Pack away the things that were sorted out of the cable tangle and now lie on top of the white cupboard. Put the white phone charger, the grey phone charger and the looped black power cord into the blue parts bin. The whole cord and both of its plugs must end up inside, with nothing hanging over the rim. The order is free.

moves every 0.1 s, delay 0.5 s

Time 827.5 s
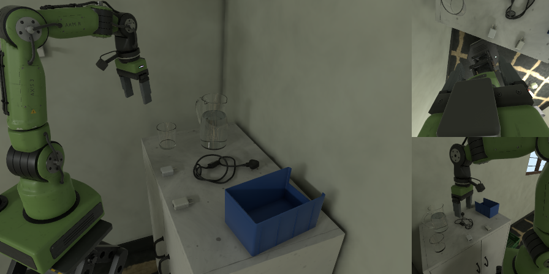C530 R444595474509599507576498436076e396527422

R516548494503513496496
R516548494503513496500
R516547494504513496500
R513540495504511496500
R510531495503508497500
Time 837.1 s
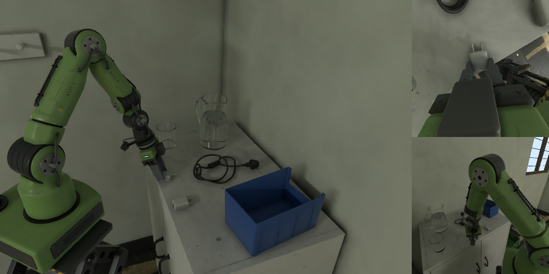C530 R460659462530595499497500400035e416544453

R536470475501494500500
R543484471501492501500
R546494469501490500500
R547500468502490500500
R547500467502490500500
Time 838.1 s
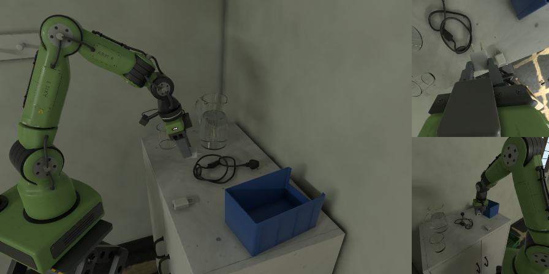C530 R486625444528596506513502401035e416534430

R545500469502490500500
R544501470502491500500
R543501471501491500500
R538499474501492499500e533558455
R532497478501494498500e526559470
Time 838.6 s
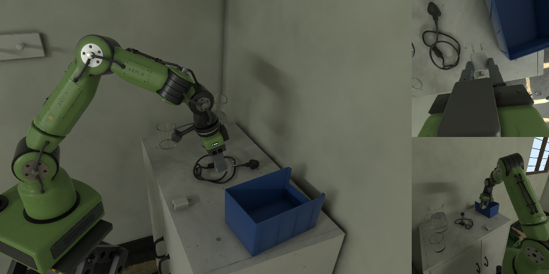C530 R512626427526596514530505405035e438544422

R519497487502497499500e516541488
R506498496e506518498
Re501503501
hold
hold
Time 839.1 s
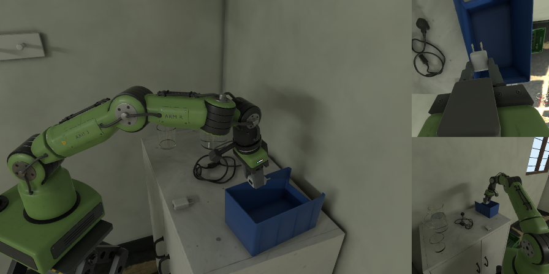C530 R534627412522596519547507412035e460570399

R499499500
hold
R499503500
R499516500
R499531500
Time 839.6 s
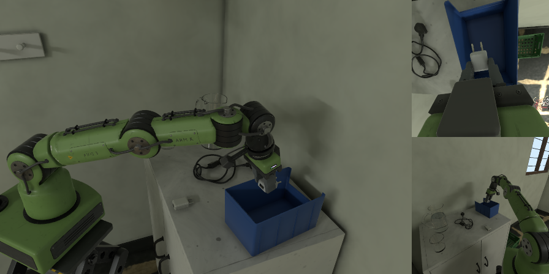C530 R539626408522595522549509413035e464580396

R499544500
R499548500
R499545500
R499537500500500499500
R498531499
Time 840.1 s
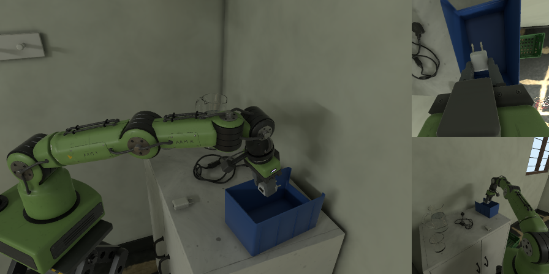C530 R539631408522595522549508413035e464581395

R498523499500500500511
R499512500500500500500
hold
hold
hold
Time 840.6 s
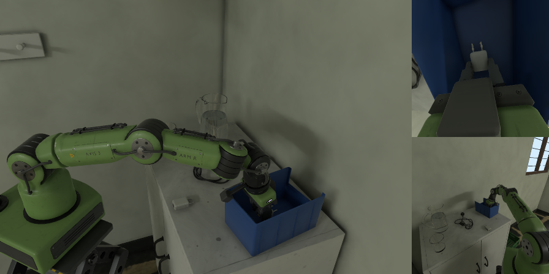C530 R540655409522595522549509413035e466585397

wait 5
R498498500
hold
R498498501
hold
hold
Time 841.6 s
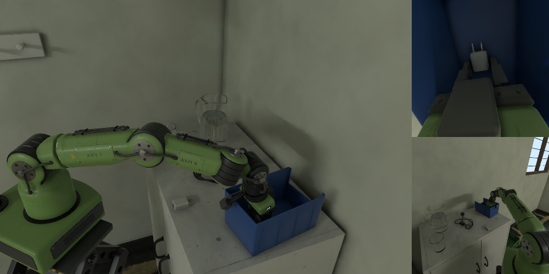C530 R540660409522595522549509413046e466588398

R498486499
R498472499
R499458500
R499451500e496490494
R497447500e496490495
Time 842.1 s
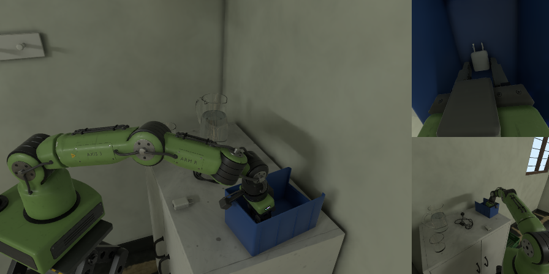C530 R539659409522595522549509413046e466587398

R493449501499500501503
R480460506498501502500
R465473510496502504506
R453489513495503506500
R448501515495504507503
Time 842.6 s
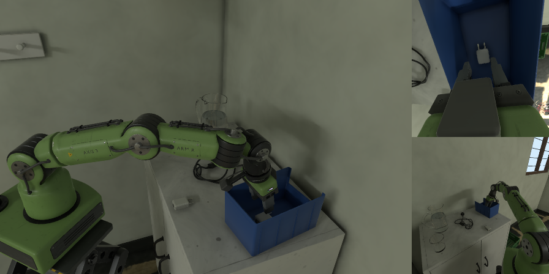C530 R539641409522595522549508413046e464582396

R447507514495504507500
R447507513495504506504
R447507513494504506500
R448508514494503507500
R449513514495503507500
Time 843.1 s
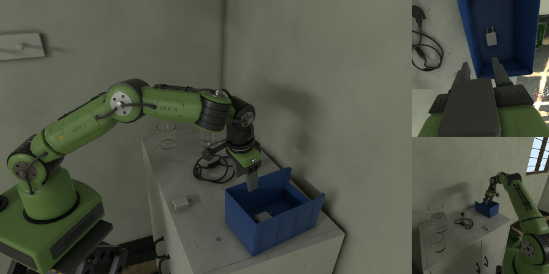C530 R524627413517597515545506411055e456563403

R451519513495503506500
R457526512
R464532511498500502503
R472531507
R480525505499500501500
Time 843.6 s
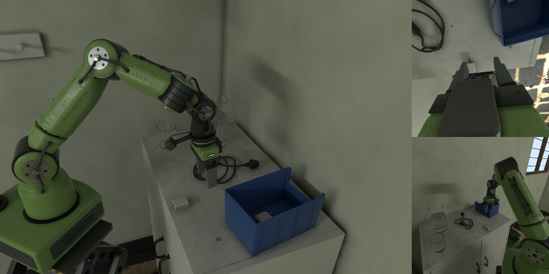C530 R497632421507600505538502408059e440546425

R489514502
hold
hold
hold
hold
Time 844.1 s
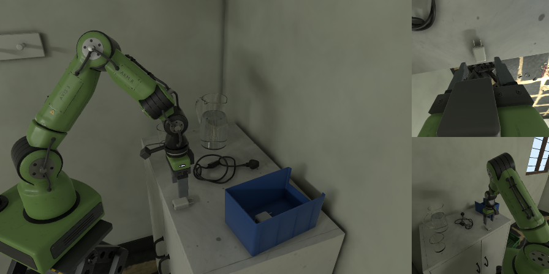C530 R478647427502600501536500407062e432544436

hold
hold
hold
R500499499
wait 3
R500512498500499500500
R501524497
R501530497500498500500
R501527498
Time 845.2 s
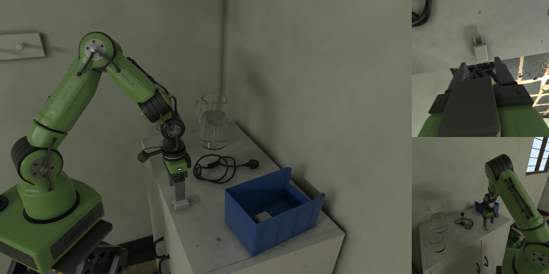C530 R477649427502600501536500407062e432545437

R500516498
R499505499500499500500
R499499499
R499499499500500500493
hold
hold
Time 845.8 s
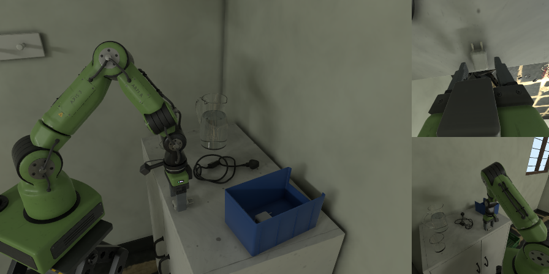C530 R477661426502600501538500408062e440552440

hold
R499498499500500499493
hold
R499499500500500500493
R500499500
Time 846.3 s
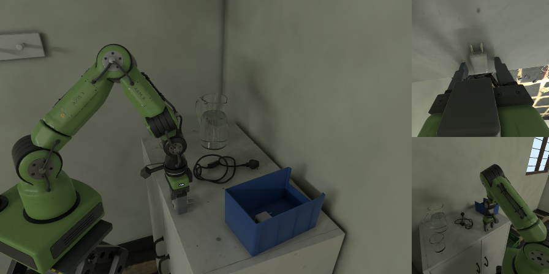C530 R477662426502600501539500408062e441553440

R500499499501500500493
hold
R499499499500500500493
hold
R499499500500500500493
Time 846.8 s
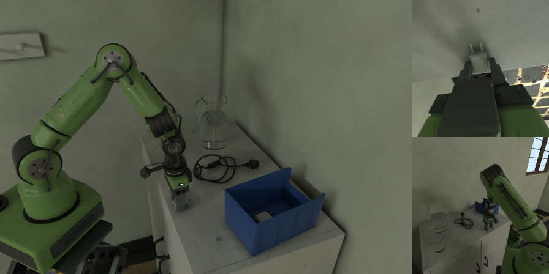C530 R477662426502600500539500408041e440553440

hold
hold
R501487498
R503473497
R505459496
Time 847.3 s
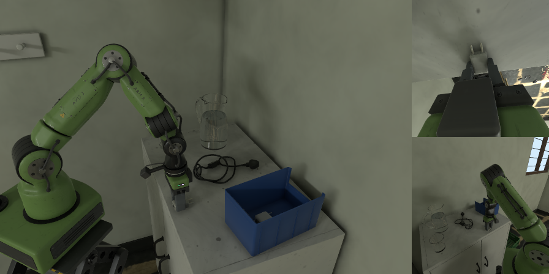C530 R477662426502600501539500408033e440553440

R506451496
R508448495
R510449494
R519455489499500500500
R529463483497499499500
R539477478496499498500
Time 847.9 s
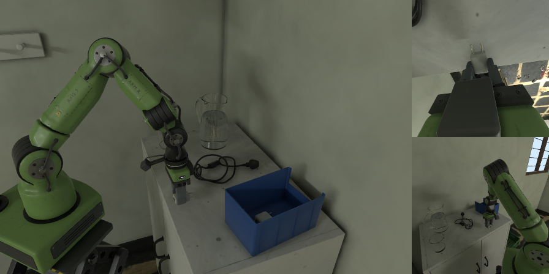C530 R479653425502600501539500408033e436547437

R545490476496499498500
R548498474495499498500
R548501474495499497500
R547501474496499497500
R547501474496499497500
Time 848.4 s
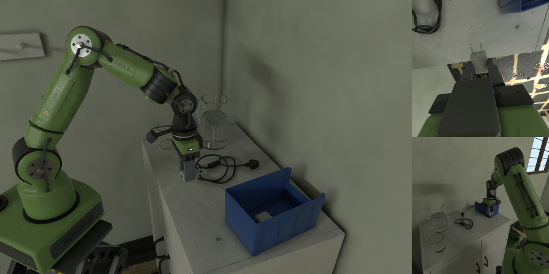C530 R487628421503600499539498408033e430540429

R547501474495499497500
R546501476495499497500
R538500480496500497500
R530500484497500498500
R516500491
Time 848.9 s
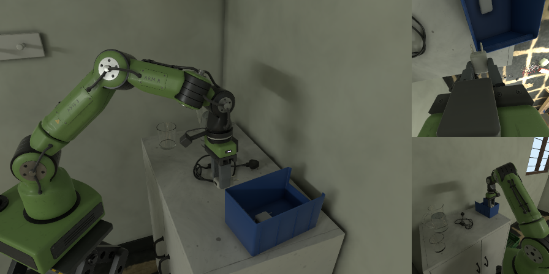C530 R512626408506599491541489409033e448553419

hold
hold
hold
R499499500
hold
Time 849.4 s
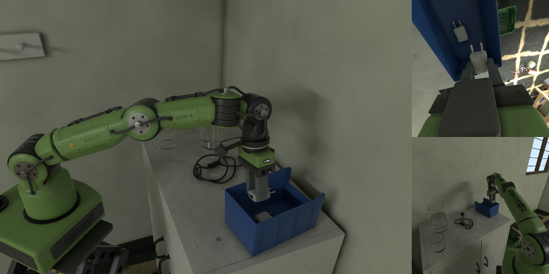C530 R533626396510598483541481411033e464579405

R499504500
R499516500
R499531499
R500544499
R500548500
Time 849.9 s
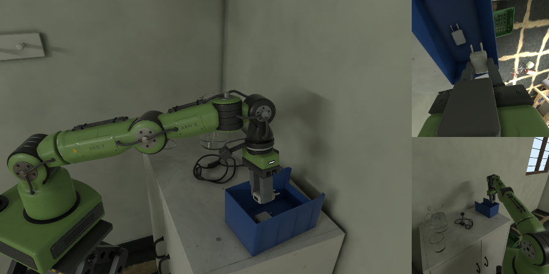C530 R535627396510598483541480411033e466584405

R499545500
R499537500500500499500
R499531500
R499523500500500499511
R499512500
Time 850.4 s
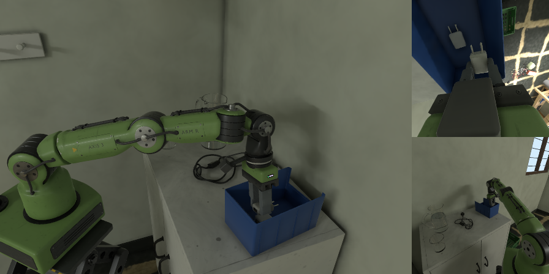C530 R535640396510598482541480411033e466584405

hold
hold
hold
hold
hold
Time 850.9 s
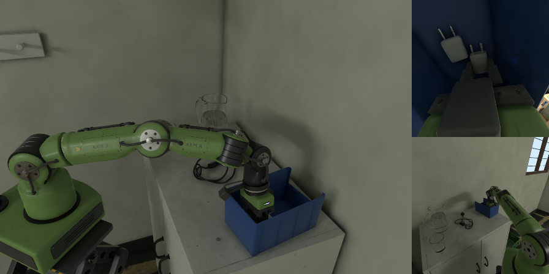C530 R535660396510598483541480411033e467590407

hold
hold
hold
R498498500
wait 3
R499486499
R498471499
R498457500
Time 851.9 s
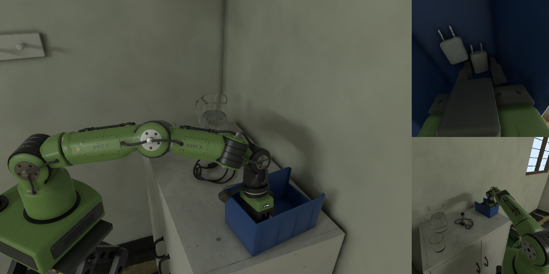C530 R535660396511598483541480411044e468590408

R497450500
R496446501
R495447505501499500500
R492459520504497498500
R488473536506496496503e485464514
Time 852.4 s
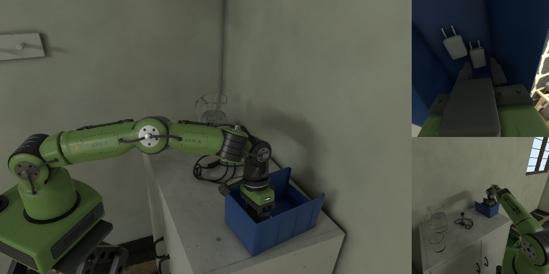C530 R535653396511598483541480411044e467587407

R485489548508494495500e482463525
R484500552510494494500e480467533
R483506553510494494500
R483504553510494494500
R483504553510493494500
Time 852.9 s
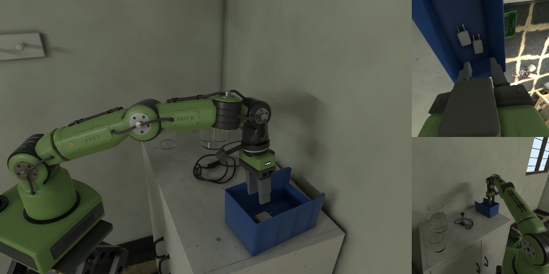C530 R533629401513598486543482412044e463576406

R484505552510493493500
R484505552510493493503
R484506552509494494500
R486515547508494495500
R488524539507495495500
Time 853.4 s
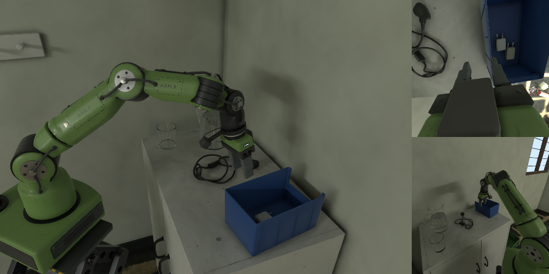C530 R525629429524597505551491415047e453560423

R492530524505497497500
R496528510
R499517502
R499505500
hold
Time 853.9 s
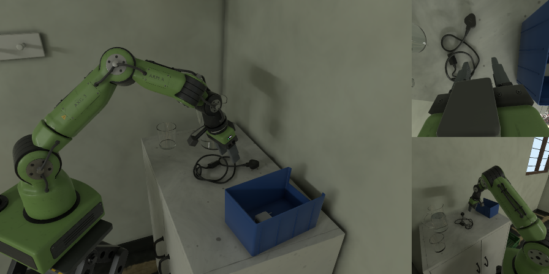C530 R518636456533591524561499420050e443554437

hold
R499509499
R500520498
R500527498
R500528498e509518508
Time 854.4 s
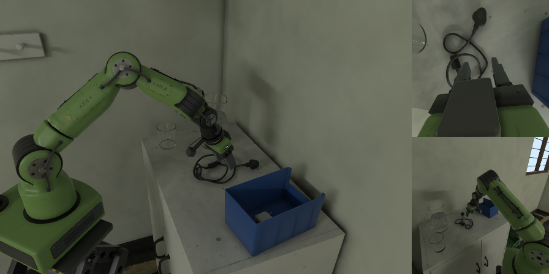C530 R516645461534590527562500421050e444559442

R499527499
R499523499
R499514499
hold
hold
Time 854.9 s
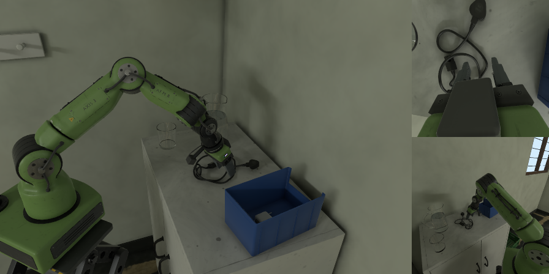C530 R517654460534590527562500421050e447562443

R500499499500500500460
R500499499500500500460
R500499499500500500460
hold
R499499499500500500460
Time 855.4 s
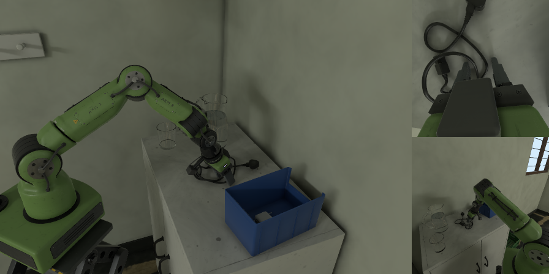C530 R517662460534590527562500421050e450568446

R499499500500500499466
hold
hold
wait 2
R500486497501500500500
R501471495501501498500
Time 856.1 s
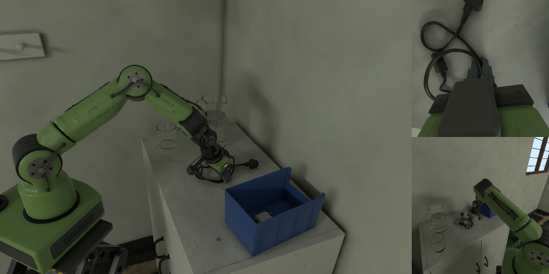C530 R517662460535590527562500421010e450568446

R503456493502501497500
R503447493502502497500
R503443492502502496500
R503442492502502496500
R503443492502502496500
R504443492502502496500
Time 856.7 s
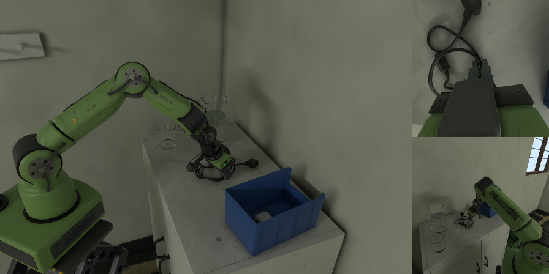C530 R517657459536589527561499421010e448565445

R503443492502502496500
R503443491502502496500
R503443491502502496500
R504443491502502496500
R504443492502502496500
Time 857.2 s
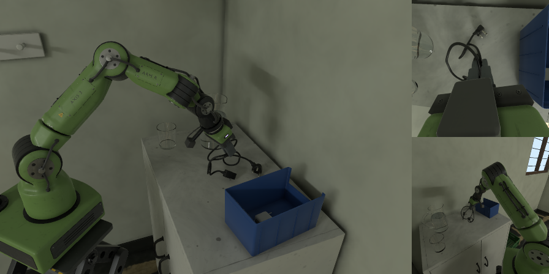C530 R519628456543586529558498419010e439550437

R504443492502502496500
R503443492502501496500
R504444490502501496500
R506448484502502496500
R509454477502502496500
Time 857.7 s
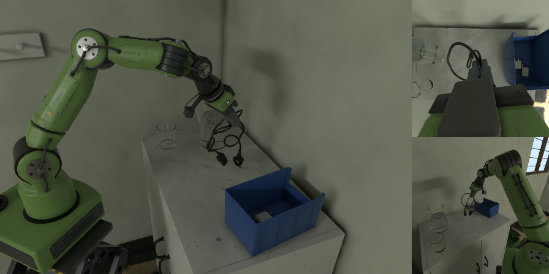C530 R521599451550582530555497417010e431541429

R512465468502502496500
R515476461502502496500
R516488459502501496500
R516495459501501497500
R515499460501501497500
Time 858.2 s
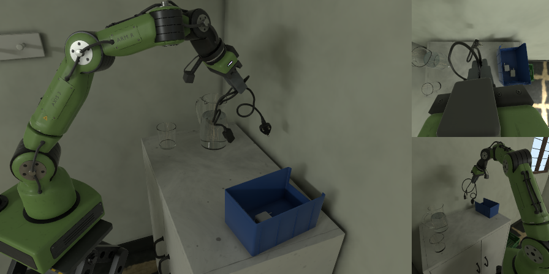C530 R524570446556577530552495415010e434540417

R515500460501501497500
R515501460501501497500
R515501461501502497500
R514500464
R511499470500501498500
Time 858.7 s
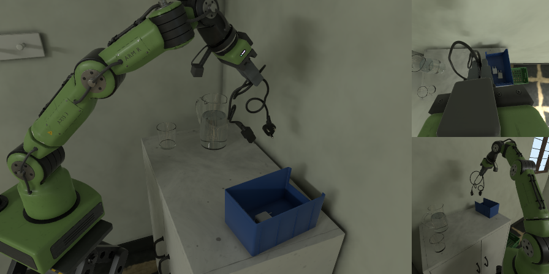C530 R531560427561573530550495413010e443548401

R506499483
hold
hold
hold
hold
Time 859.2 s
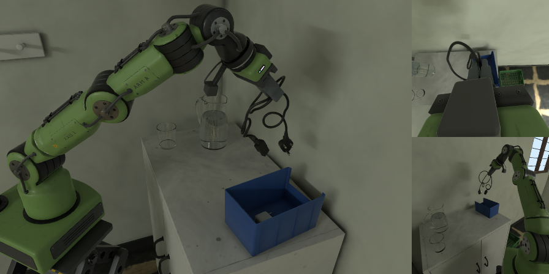C530 R540561406564570531548495412010e450557392

hold
hold
hold
hold
hold
